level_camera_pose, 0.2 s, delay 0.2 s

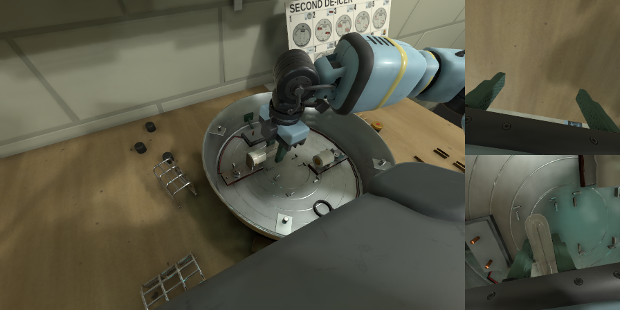R 109 386 313, 0 100 -1, 48 -1 -88, 29. L -465 262 -59, 1 100 0, 90 -1 43, 110. Base. Head -26 52. Camera 411, 0 78 62, 100 0 0
R527597328500600499548499412029 L384566235501600500590499543110 B500500500 E500500

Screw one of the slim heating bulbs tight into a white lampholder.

R528590328500600500548499412029
